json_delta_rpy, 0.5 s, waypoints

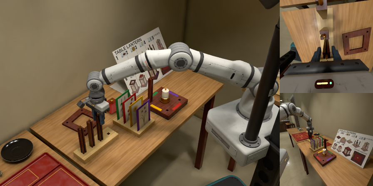R 373 659 161, 0 0 -100, 93 37 0, 36. Base. Camera -717 1010 1193, 70 -37 -61, -46 -89 0

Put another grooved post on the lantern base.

{"arm": {"position": {"x": 0.3, "y": 0.0, "z": -0.4}, "grip": 0.09}}
